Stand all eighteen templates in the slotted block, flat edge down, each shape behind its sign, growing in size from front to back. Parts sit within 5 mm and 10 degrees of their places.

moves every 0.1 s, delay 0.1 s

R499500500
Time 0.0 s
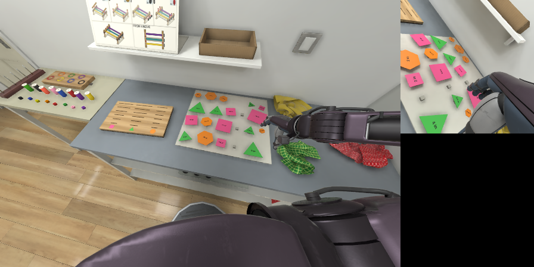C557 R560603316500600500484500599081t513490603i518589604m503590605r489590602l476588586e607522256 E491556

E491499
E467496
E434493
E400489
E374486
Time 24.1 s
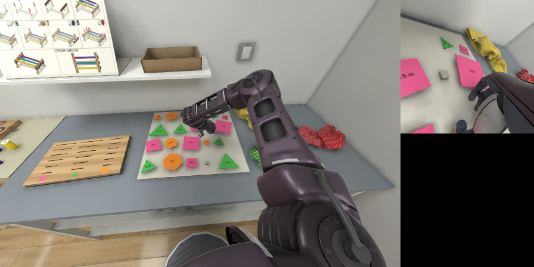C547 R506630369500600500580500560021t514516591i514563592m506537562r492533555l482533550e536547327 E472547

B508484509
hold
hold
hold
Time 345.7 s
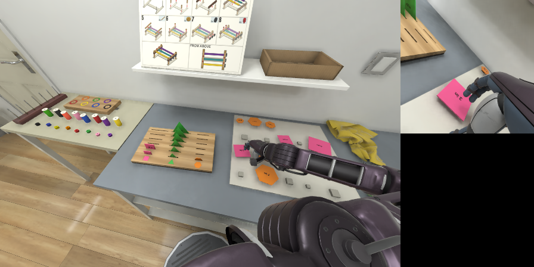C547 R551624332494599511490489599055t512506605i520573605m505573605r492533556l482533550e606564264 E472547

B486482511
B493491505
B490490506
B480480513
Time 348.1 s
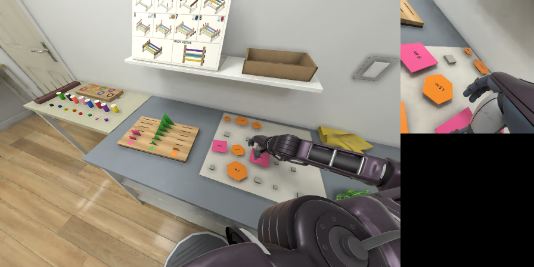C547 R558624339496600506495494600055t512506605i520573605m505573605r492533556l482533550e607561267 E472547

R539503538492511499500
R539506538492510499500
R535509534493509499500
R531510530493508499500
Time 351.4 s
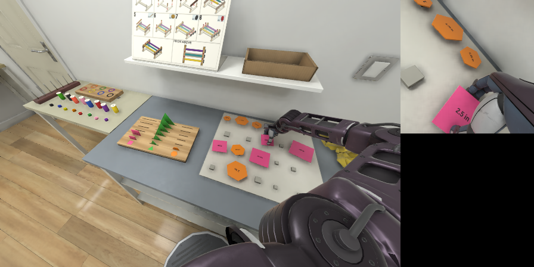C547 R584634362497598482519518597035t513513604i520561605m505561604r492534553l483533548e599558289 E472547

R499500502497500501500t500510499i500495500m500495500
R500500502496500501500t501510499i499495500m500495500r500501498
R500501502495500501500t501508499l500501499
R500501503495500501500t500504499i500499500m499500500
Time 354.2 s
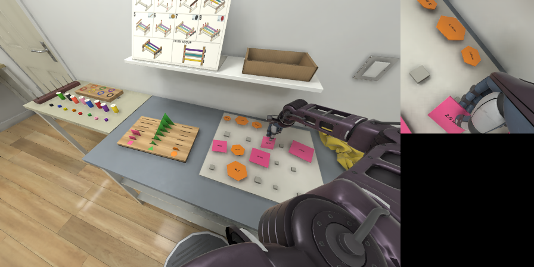C547 R583625357495595470518530594008t513527604i520546606m505549605r492534555l482533549e600558286 E472547

R499485498t500502500i500501500m500499500
Rt500505500i500498500m500496500
Rm500496500
R499500500500500500500t500504500m500496500
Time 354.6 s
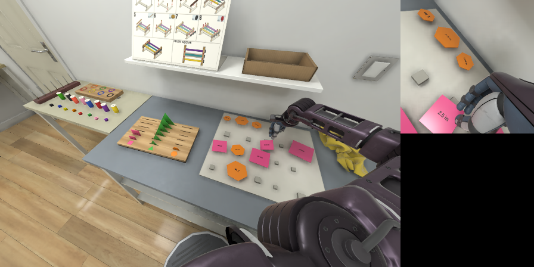C547 R583619356496597477518523596005t513528604i520545606m505548605r492534555l483533550e603559281 E472547

Rt500504500m500496500
Rt500504500m500497500
Rt500504500
Rt500504500
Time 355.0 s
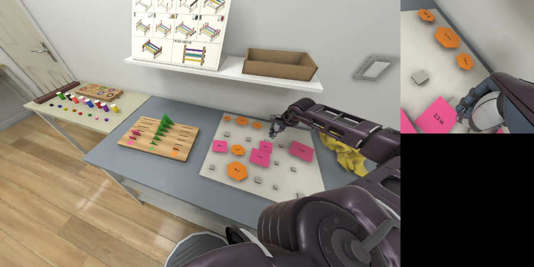C547 R583619356496597477518523596000t513533604i520542605m505543605r492534555l483533550e603559280 E472547

Rt500505498i499497499m500497499
Rt501511496i498494498m499494498r500500498l500500498
Rt500506498i499496499m500496499
Rt500503499i499498499m500498499r500500497
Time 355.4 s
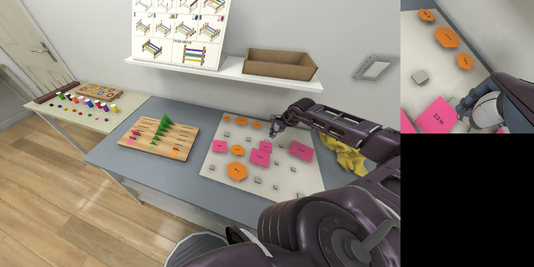C547 R583619356496597477518523596000t513535604i520541605m505541605r492534554l482533549e603559280 E472547

R498499500t500503499l500500498
R498498500r500500498
Rr500501498l500501499
Rl500501499
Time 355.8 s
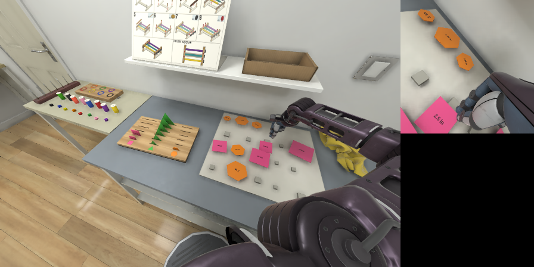C547 R583619356496597477518523596000t512534604i519540605m505541605r492534552l482533547e603559281 E472547

hold
hold
B502502498
B509510490
B521521477
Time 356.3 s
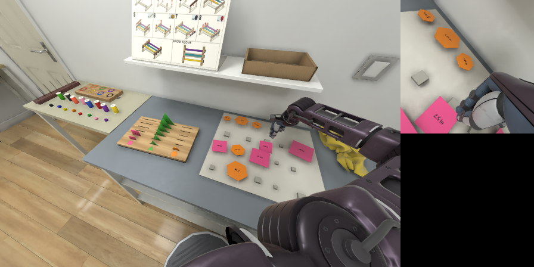C547 R583619356495597477518523596000t512534604i519540605m505541605r492535551l482534546e602559281 E472547

B531531466
B535535462
B532533466
B525525474
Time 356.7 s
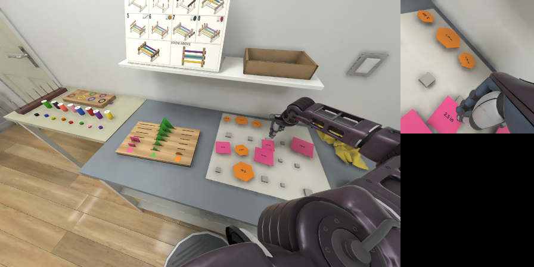C547 R583618356496597477518523596000t512534604i519540605m505541605r492535551l482534546e605559281 E472547

Ri500501500 B513513486
B507508491
Ri501501500 B511516484
Rt500504498 B522529472
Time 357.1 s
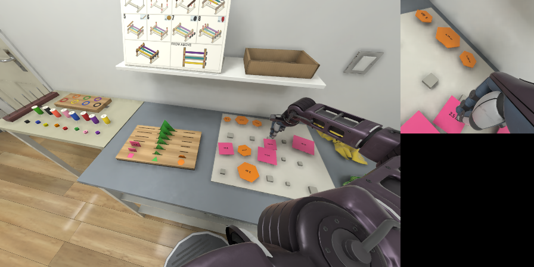C547 R583619356495597477518523595000t512534604i519540605m505541605r492535551l482534546e602559281 E472547

B529538464
B531539464
Ri500501500 B525533469
B516521480
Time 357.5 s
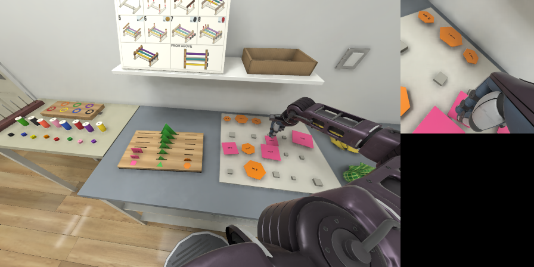C547 R583618356496597477518523596000t512533604i520540605m505541605r492535551l482534546e606559282 E472547

B507510489
B507512489
B513524478
B521537467
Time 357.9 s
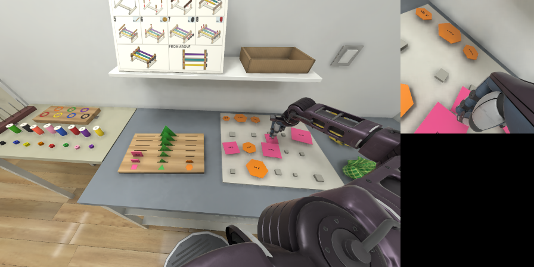C547 R582620356495597477518524595000t512533604i520540605m505541605r492535551l482534546e601559281 E472547

B525543463
B524541465
B517530473
B509515486
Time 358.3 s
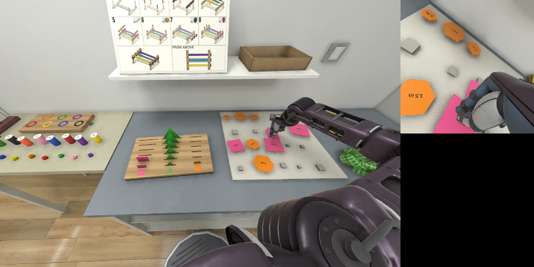C547 R583618356496597477518523596000t512533604i520540605m505541605r492535551l482534546e606559282 E472547

hold
hold
hold
hold
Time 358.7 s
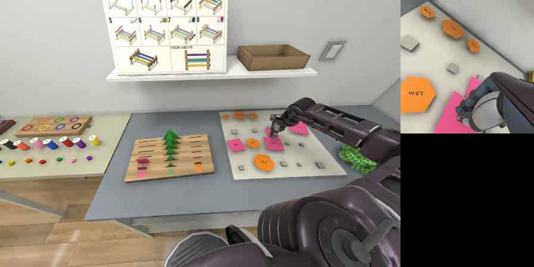C547 R583619356495597477518523595000t512533604i520540605m505541605r492535551l482534546e602559280 E472547

hold
hold
hold
R500500501501503500500
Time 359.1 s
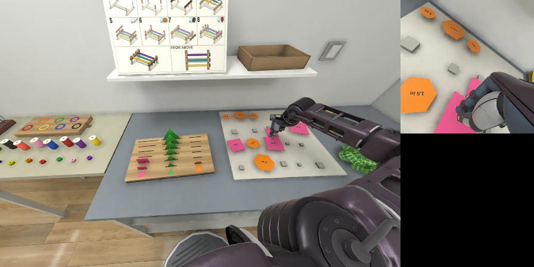C547 R583619356496597477518523596000t512533604i520540605m505541605r492535551l482534546e603559280 E472547

R501501503501506500500t500498500i502509502m500506501r499500501l500500501
R503502505502510500500t500482502i504523504m501518503r499500502
R505503507503514500500t500469501i501534502m501530502l500500502
R506503508504518500500t500470500i501531500m500529500r500500502
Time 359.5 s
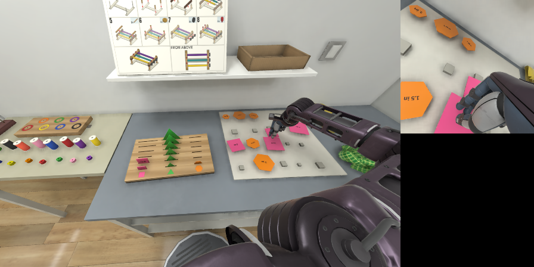C547 R584620358493598480528521594013t512525605i522551608m506551607r491535552l482534547e602559281 E472547

R507504509505519500500i499521497m499521498
R507504510505520499500i499512497m499511498r500500502l500500501
R506505510505520499500l500500501
R506504510505520499500
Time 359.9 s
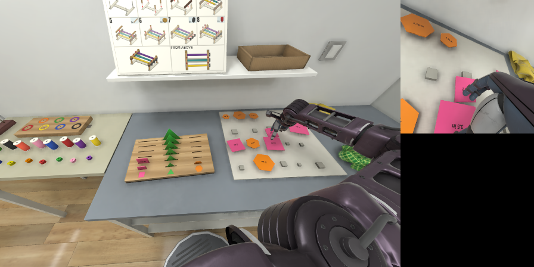C547 R587621362489599488552516584064t512501605i521577606m505577605r491534554l482534548e601558284 E472547

R506504510504520499500m500501500
R506504510504520498500r500499501
R506505510504520497500
R506504510504520497500
